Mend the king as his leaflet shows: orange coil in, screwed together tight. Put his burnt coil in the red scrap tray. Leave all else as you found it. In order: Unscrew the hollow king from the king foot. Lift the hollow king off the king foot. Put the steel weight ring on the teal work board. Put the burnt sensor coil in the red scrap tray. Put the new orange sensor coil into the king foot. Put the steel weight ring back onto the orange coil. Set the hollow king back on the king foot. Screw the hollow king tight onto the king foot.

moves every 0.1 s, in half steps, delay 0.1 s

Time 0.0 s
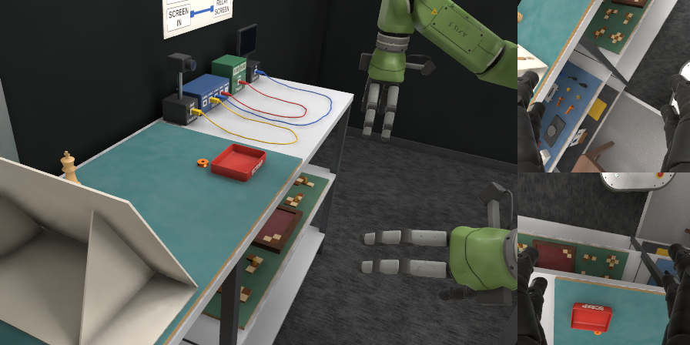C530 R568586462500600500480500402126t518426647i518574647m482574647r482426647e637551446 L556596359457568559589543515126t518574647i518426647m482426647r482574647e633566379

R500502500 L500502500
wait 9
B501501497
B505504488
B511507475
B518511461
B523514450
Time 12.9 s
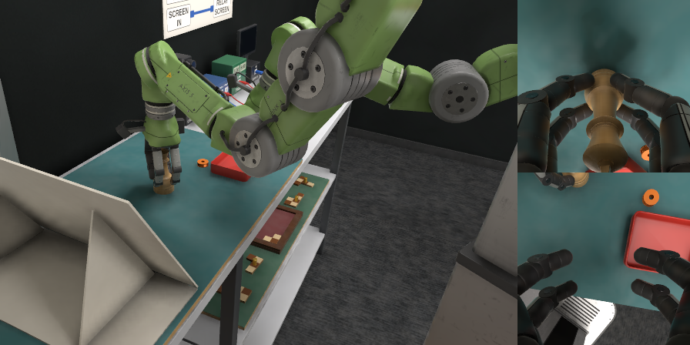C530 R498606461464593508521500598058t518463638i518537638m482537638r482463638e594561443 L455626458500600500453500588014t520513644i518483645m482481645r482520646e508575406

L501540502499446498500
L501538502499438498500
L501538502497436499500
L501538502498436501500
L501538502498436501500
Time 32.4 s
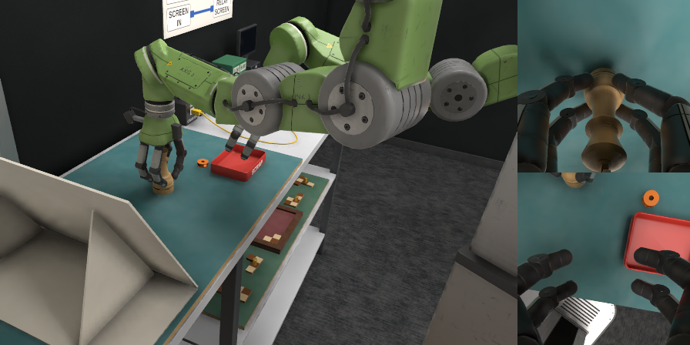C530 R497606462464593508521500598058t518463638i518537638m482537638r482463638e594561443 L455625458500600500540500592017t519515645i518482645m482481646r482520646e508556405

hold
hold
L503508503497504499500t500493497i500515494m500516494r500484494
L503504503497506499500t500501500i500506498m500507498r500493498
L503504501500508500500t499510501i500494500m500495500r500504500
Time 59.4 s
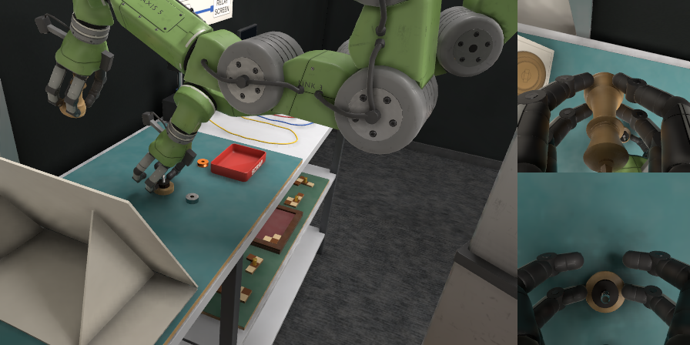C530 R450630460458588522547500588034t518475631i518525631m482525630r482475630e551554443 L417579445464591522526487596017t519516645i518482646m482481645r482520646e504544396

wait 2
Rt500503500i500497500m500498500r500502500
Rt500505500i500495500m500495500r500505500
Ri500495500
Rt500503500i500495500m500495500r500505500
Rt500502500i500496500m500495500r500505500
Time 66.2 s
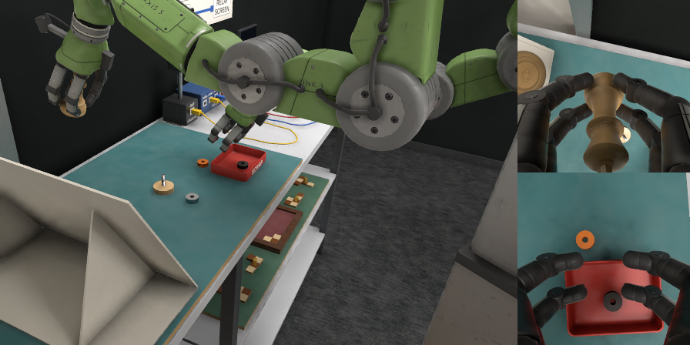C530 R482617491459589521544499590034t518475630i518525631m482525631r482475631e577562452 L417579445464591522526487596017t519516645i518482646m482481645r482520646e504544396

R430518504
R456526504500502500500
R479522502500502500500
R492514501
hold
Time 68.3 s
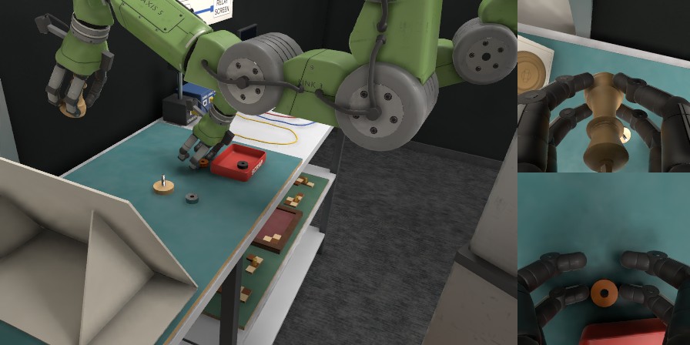C530 R469632492460589521547500588025t518480630i518521631m482521631r482479631e566561455 L417579445464591522526487596017t519516645i518482646m482481645r482520646e504544396

Rt500501500m500499500r500501500
Rt500502500r500499500
Rt500498500i500499499m500497499r500502499
Rt500500499i500496498m500494497r500506497
hold
Rt500502499i500496499m500494498r500507498
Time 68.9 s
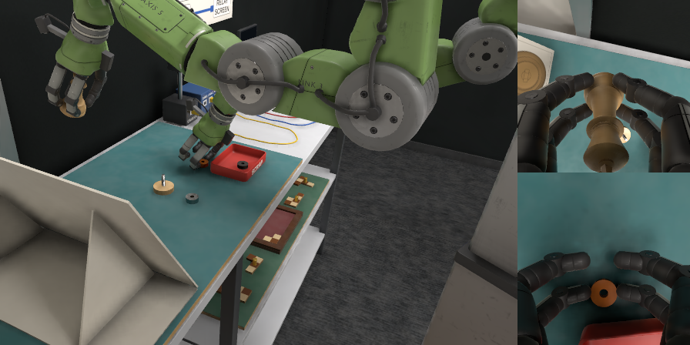C530 R469633492460589521547500588019t518481630i518516629m482520631r482480630e566561455 L417579445464591522526487596017t519516645i518482646m482481645r482520646e504544396

Rm500494498
hold
hold
hold
R501498502
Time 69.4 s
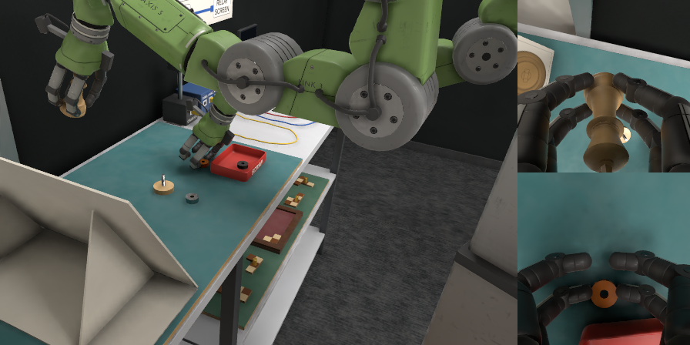C530 R469632492460589521547500588014t518482629i518513629m482519631r482480631e566561455 L417579445464591522526487596017t519516645i518482646m482481645r482520646e504544396

R501490502
R499482503
R499478503
R500472504
R502470504
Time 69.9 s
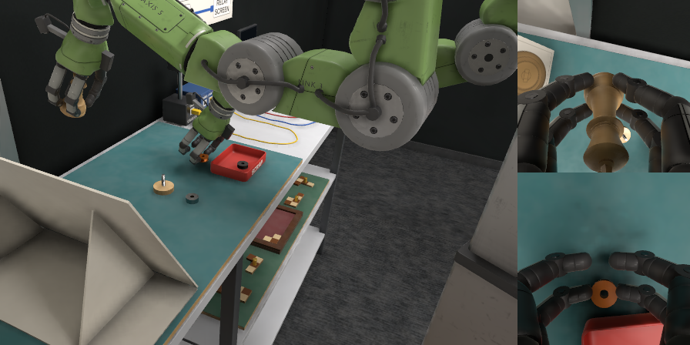C530 R469627492460589521547500588014t518482629i518513629m482519631r482480631e566560455 L417579445464591522526487596017t519516645i518482646m482481645r482520646e504544396

R496462495
R488456481
R474454459
R459462435
R448476416
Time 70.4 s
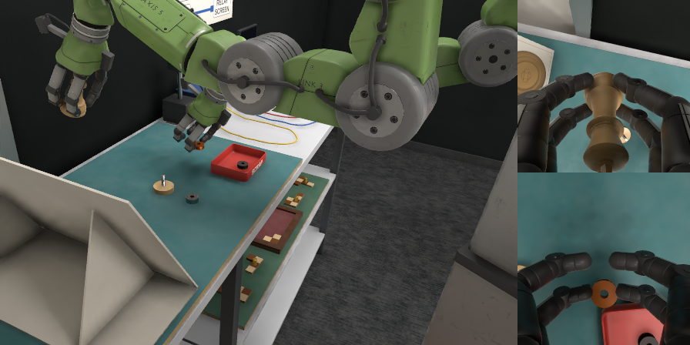C530 R464616484460589522547500588014t518482629i518513629m482519631r482480631e564557452 L417579445464591521526487596017t519516645i518482646m482481645r482520646e504544396

R443492409
R447506414500498500500
R451518423
R466528441
R478532464
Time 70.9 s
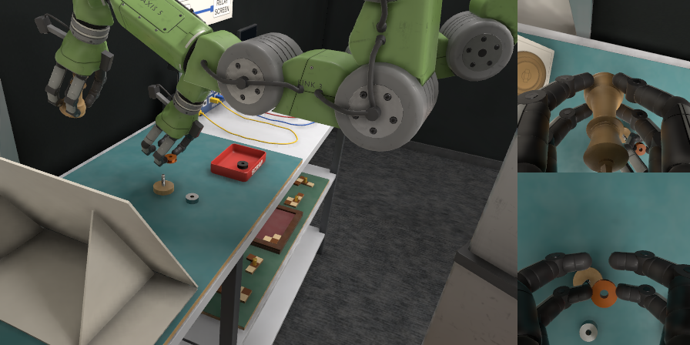C530 R452617463460589522547499588014t518482629i518513629m482519631r482480631e553552444 L417579445464591522526487596017t519516645i518482646m482481645r482520646e504544396

R491526484
R496514495
hold
R502504504
hold
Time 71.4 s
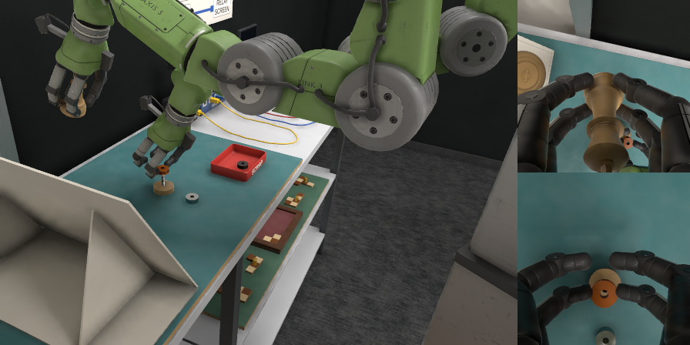C530 R450621460460589521546500589014t518482629i518513629m482519631r482480631e551552443 L417579445464591522526487596017t519516645i518482646m482481645r482520646e504544396

hold
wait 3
R500506504
R500510504
R502514504
R501514502
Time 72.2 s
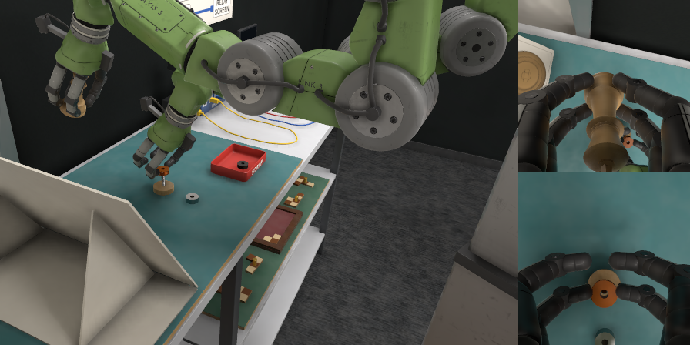C530 R450622460460589521546500589014t518482629i518513629m482519631r482480631e551552443 L417579445464591522526487596017t519516645i518482646m482481645r482520646e504544396

R501514502
R501512502
R501514502
R501514502
R501514502
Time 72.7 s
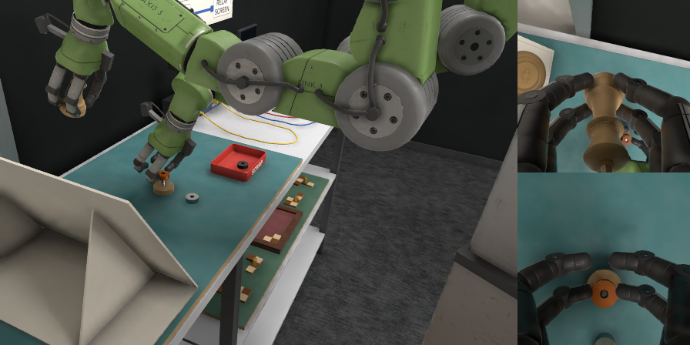C530 R450625460460589521546500589014t518482629i518513629m482519631r482480631e550552443 L417579445464591522526487596017t519516645i518482646m482481645r482520646e504544396

R502514504
R502512504
R502512504
R501514502
R501514502
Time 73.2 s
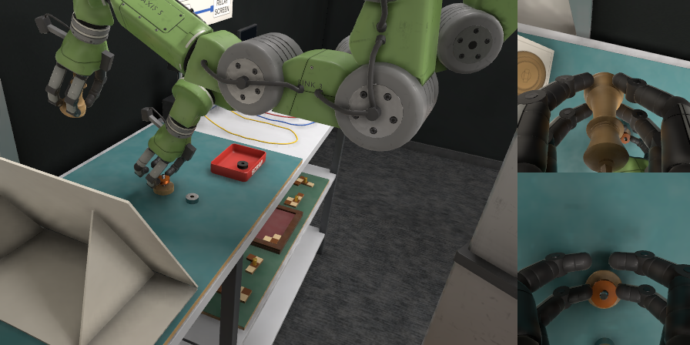C530 R450627460460589521546500589014t518482629i518513629m482519631r482480631e550552443 L417579445464591522526487596017t519516645i518482646m482481645r482520646e504544396

R501514502
hold
hold
hold
hold
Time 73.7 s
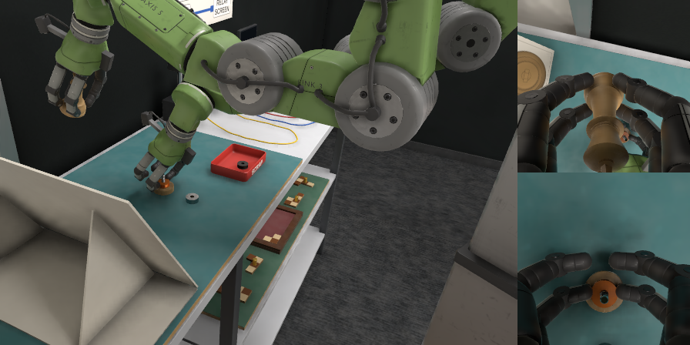C530 R450629460460589521546500589014t518482629i518513629m482519631r482480631e549552443 L417579445464591522526487596017t519516645i518482646m482481645r482520646e504544396

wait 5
Ri500501500m500495498r500505498
Rt500497501i500506501m500499499r500501499
Rt500494501i500511502m500504500r500496500
Rt500493501i500511502m500505500r500495500
Ri500508501m500505500r500495500
hold
Rm500501500r500499500
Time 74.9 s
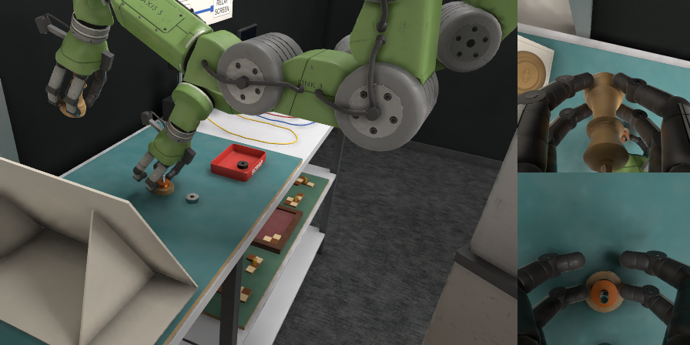C530 R450629460460589521546500589033t518475630i518524631m482524631r482475631e549552443 L417579445464591522526487596017t519516645i518482646m482481645r482520646e504544396

hold
R503496501
R503488501
R501480502
R502474504
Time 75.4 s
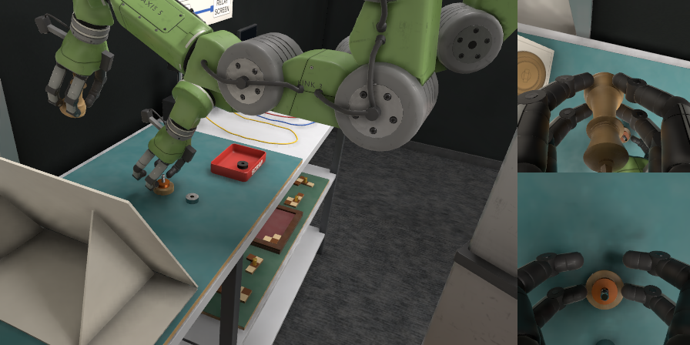C530 R450627460460589521546500589034t518475631i518525631m482525631r482475631e550552443 L417579445464591522526487596017t519516645i518482646m482481645r482520646e504544396

R502468504
R502466504
R508466499499496498500
R522468490499492498500
R541478480498486496500
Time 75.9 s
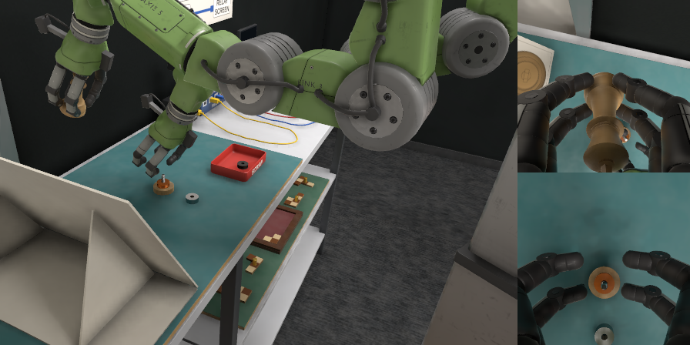C530 R452618459460589520544500590034t518475631i518525631m482525631r482475631e554553443 L417580445464591522526487596017t519516645i518482646m482481645r482520646e504544396

R557492471497480497500
R562508467497478497500
R556518469498480496500
R542524477499484498500
R527528486499488498500
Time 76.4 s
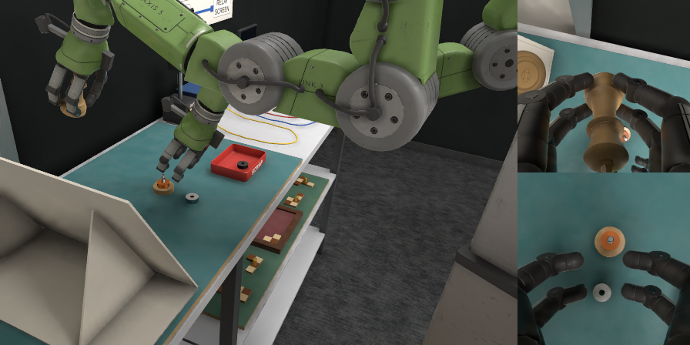C530 R466618451459590512528500596034t518475631i518525631m482525631r482475631e569560441 L417579445464591522526487596017t519516645i518482646m482481645r482520646e504544396

R515524494
hold
hold
hold
R499518503e494492496 Le498502496
R498534501
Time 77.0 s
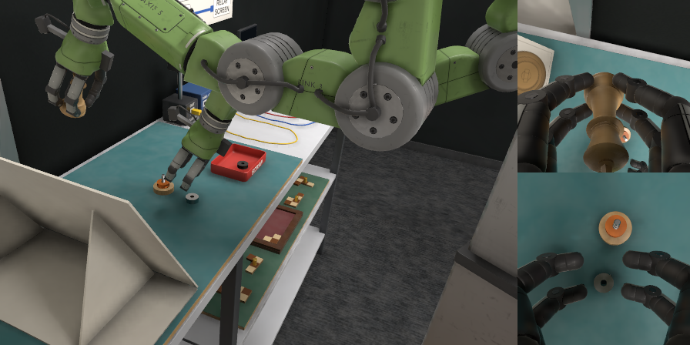C530 R467621450459590511526500597034t518475631i518525631m482525631r482475631e570561441 L417579445464591522526487596017t519516645i518482646m482481645r482520646e504544396

R500546500
R501546502
R501540502
R501532502
R501520502
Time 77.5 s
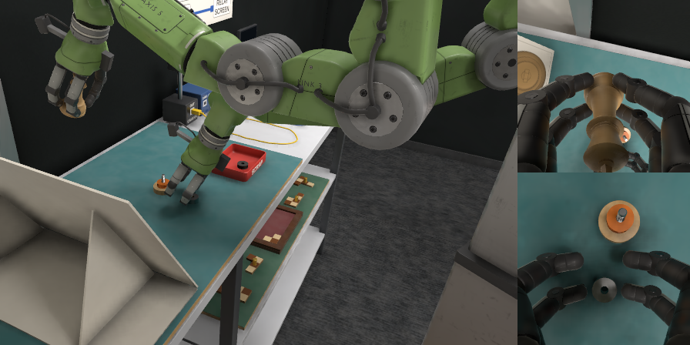C530 R467631450459591511526500597034t518475631i518525631m482525631r482475631e569562441 L417579445464591522526487596017t519516645i518482646m482481645r482520646e504545396

hold
hold
hold
Rt500506500i500495500m500495500r500505500
hold
Ri500495500m500495500r500505500
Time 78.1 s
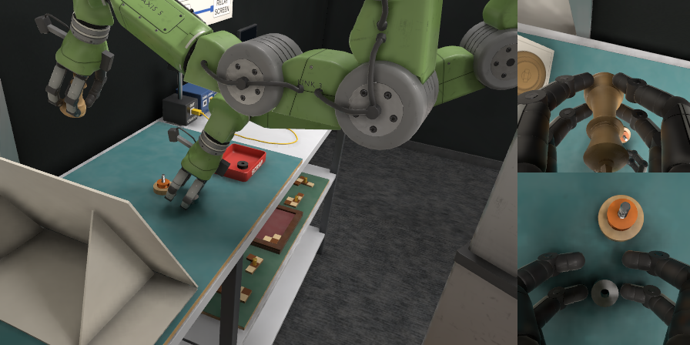C530 R467633450459590511526500597027t518479631i518522631m482522631r482478631e569563441 L417579445464591522526487596017t519516645i518482646m482481645r482520646e504545396

Rt500502500i500495500m500495500r500505500
Rt500501500m500499500r500501500
Rt500502500
Rt500499499i500499499m500497498r500503498
Rt500500499i500496498m500494497r500506497
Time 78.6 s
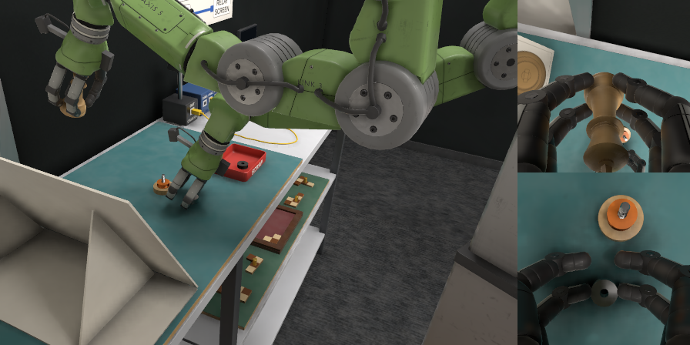C530 R467633450459590511526500597020t518482630i518517631m482521631r482479631e569563441 L417579445464591522526487596017t519516645i518482646m482481645r482520646e504545396

hold
Rm500494498
hold
hold
hold
hold
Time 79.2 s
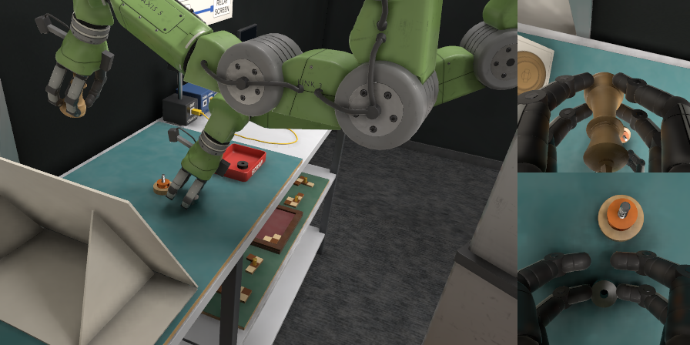C530 R467633450459590511526500597017t518481630i518514629m482520631r482480630e569563441 L417579445464591522526487596017t519516645i518482646m482481645r482520646e504545396

R502498504
R500488504
R499478503
R501474502
R501470502
R501466502
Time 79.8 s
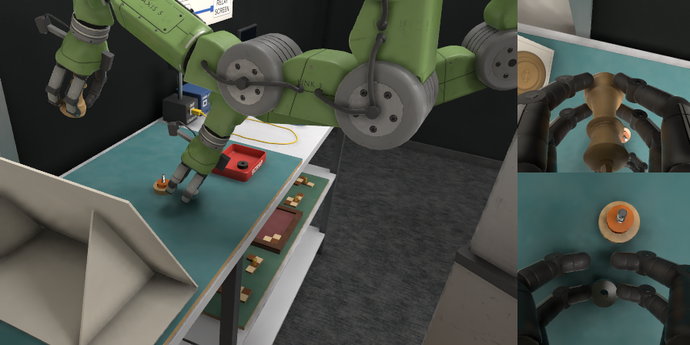C530 R467628450459590511526500597017t518481630i518514629m482520631r482480630e570562441 L417579445464591522526487596017t519516645i518482646m482481645r482520646e504545396

R492462508500502500500
R482462514499506498500
R465466524499514498500
R447476534499520498500
R439490540500524500500
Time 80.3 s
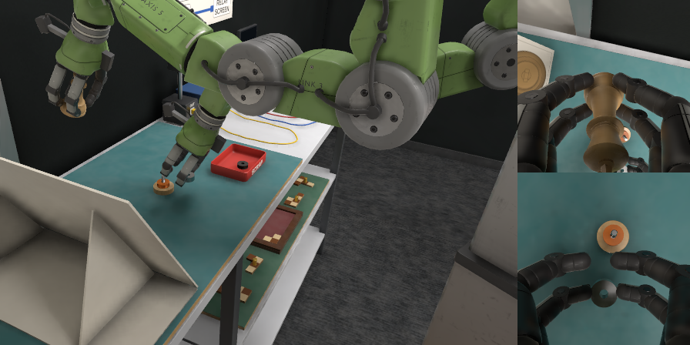C530 R462618453460591513532500595017t518481630i518514629m482520631r482480630e562556442 L417579445464591522526487596017t519516645i518482646m482481645r482520646e504545396

R443502540501522502500
R457516532501518502500
R472522521500512500500
R487520510
R496510506
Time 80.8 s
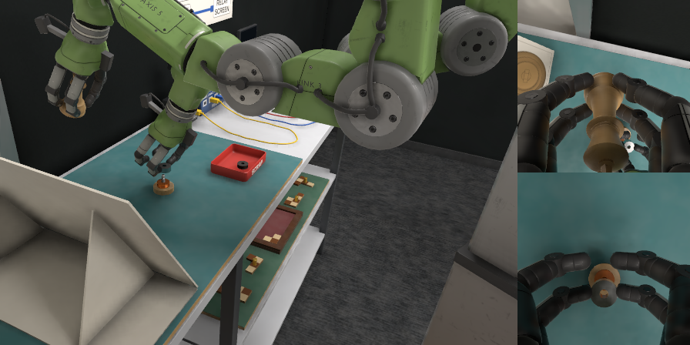C530 R450620460463591520546500589017t518481630i518514629m482520631r482480630e549549444 L417579445464591521526487596017t519516645i518482646m482481645r482520646e504545396

R502506504
hold
hold
hold
hold
R501504502
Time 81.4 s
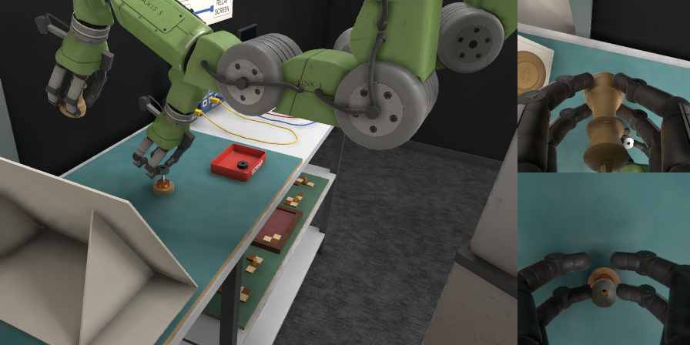C530 R450621460463591520546500589017t518481630i518514629m482520631r482480630e549549444 L417579445464591522526487596017t519516645i518482646m482481645r482520646e504545396

R501508502
R501512502
R501514502
R501514502
R501512502
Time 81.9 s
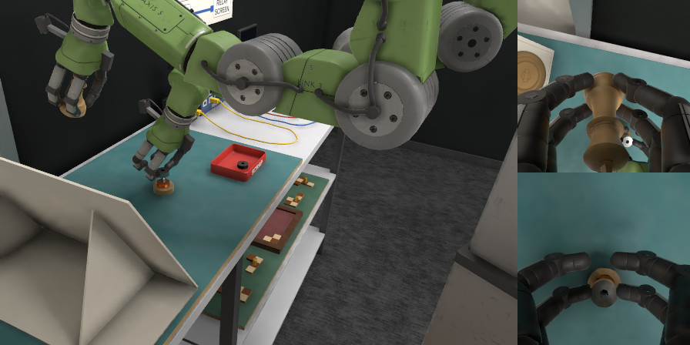C530 R450623460463591520546500589017t518481630i518514629m482520631r482480630e549550444 L417579445464591522526487596017t519516645i518482646m482481645r482520646e504545396

R502512504
R502514504
R502514504
R501512502
R501514502
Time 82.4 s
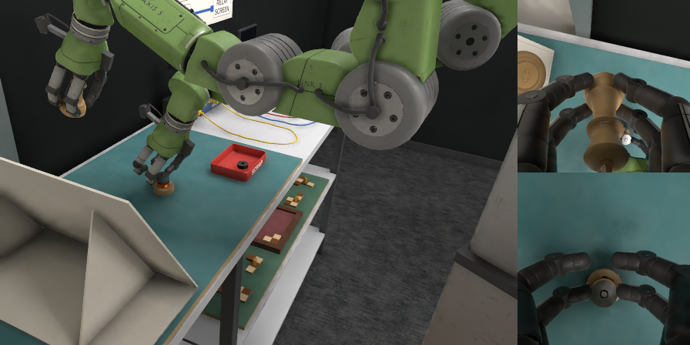C530 R450626460463591520546500589017t518481630i518514629m482520631r482480630e548550444 L417579445464591522526487596017t519516645i518482646m482481645r482520646e504545396

R501512502
hold
hold
hold
Ri500501500m500496498
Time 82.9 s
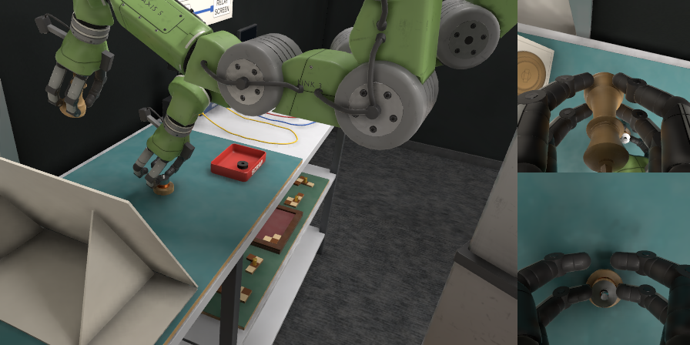C530 R450627460463591520546500589017t518481630i518514629m482520631r482480630e548550444 L417579445464591522526487596017t519516645i518482646m482481645r482520646e504545396

Rt500497500i500505501m500500499r500501499
Rt500495501i500510502m500504500r500496500
Rt500494501i500510501m500505500r500495500
Ri500507501m500505500r500495500
Rm500503500
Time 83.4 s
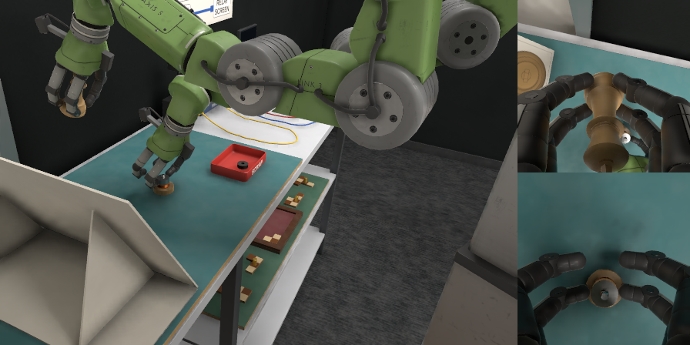C530 R450627460463591520546500589032t518476631i518524630m482524631r482476630e548550444 L417579445464591522526487596017t519516645i518482646m482481645r482520646e504545396

Rm500501500r500499500
hold
R502496504
R502486504
R502474504
R501466502
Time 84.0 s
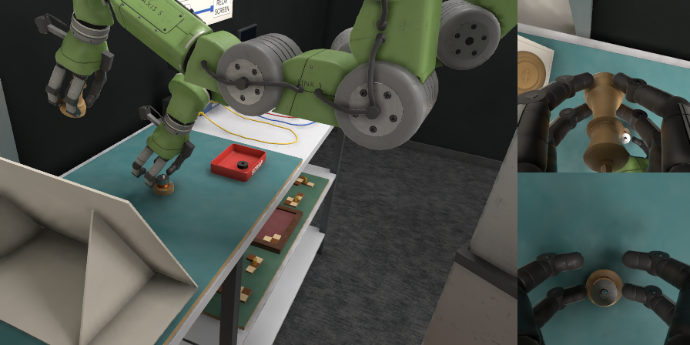C530 R450625460462591520546500589034t518475631i518524631m482525631r482475630e549550444 L417579445464591522526487596017t519516645i518482646m482481645r482520646e504545396

R505454502
R513444501
R529434503500496500500 L509510507497500497500
R556428504499490498500 L528526514492502492500
R583434505498486496500 L551544522490504487500
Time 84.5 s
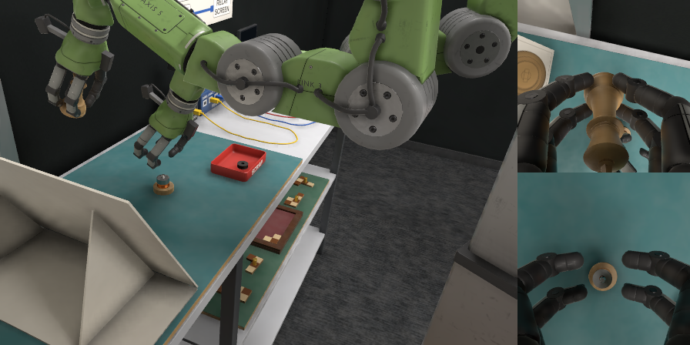C530 R454611460462590519544500590034t518475631i518525631m482525631r482475630e558551444 L418581446465592520525488596017t519516645i518482646m482481645r482520646e504545396

R600450505498482494500 L568558525488506481500e509522507
R613470503498480494500 L578566529484506479500
R617490504497480493500 L580572533483506477500t499495498i500512495m500513496r500486495
R611504504499480494500 L580574533483508477500t499494498i500514495m500515495r500484494
R600520505499482494500 L581576530485508476500t499495498i500512495m500512496r500486495
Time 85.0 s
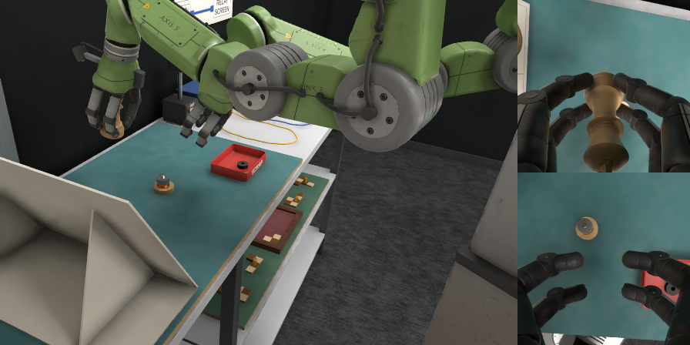C530 R481600460461592511529500596034t518475631i518525631m482525631r482475630e583558443 L437596452482598510529496596017t519516645i518482646m482481645r482520646e508548400

R578532503498486494500 L578574529486506478500
R549540503498490496500 L570572526489506479500t499494497i500514494m500515494r500484494
R523534503 L551566522491506484500t499492497i500516493m500517493r500482493
R511520504 L528558514495504489500i500517493m500518493r500481492
L512540508
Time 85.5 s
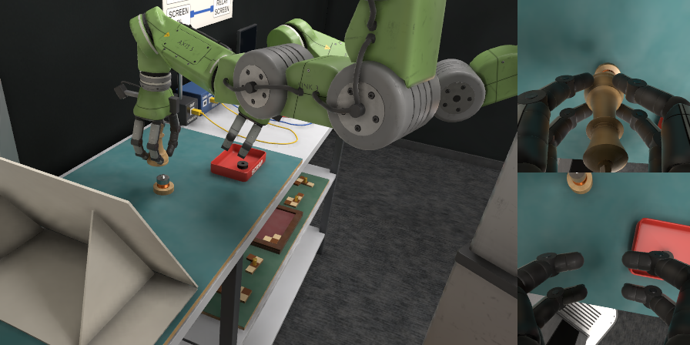C530 R495607460462592508520500598034t518475631i518525631m482525631r482475630e594561442 L454613457499600500534500594017t519515644i518482646m482481646r482520646e509550404

Lt499493498i500515494m500516494r500483494
L501506502t499496499i500511496m500511496r500487496
hold
Lr500487495
R499504503 L500508504
